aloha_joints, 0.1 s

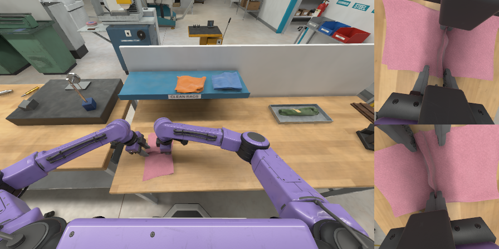R joints 67 3 95 85 -78 -107 23, 421 104 15, -1 5 -100, 100 3 0, 4. L joints 56 70 107 120 -73 -82 -18, 421 218 22, 3 -29 -96, -100 -3 -2, 35. Torso joints 761. Base. Head 0 52. Camera 125 0 630, 62 0 -79, 0 -100 0
[0.982, 1.224, 1.866, 2.094, -1.282, -1.430, -0.317, 0.37, 1.173, 0.053, 1.661, 1.476, -1.359, -1.876, 0.397, 0.04, 0.761, 0.000, 0.000, 0.000, 0.002, 0.907]

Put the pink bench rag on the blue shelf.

[1.000, 1.195, 1.856, 2.080, -1.281, -1.474, -0.280, 0.37, 1.170, 0.053, 1.660, 1.472, -1.362, -1.875, 0.393, 0.00, 0.761, 0.000, 0.000, 0.000, 0.003, 0.907]
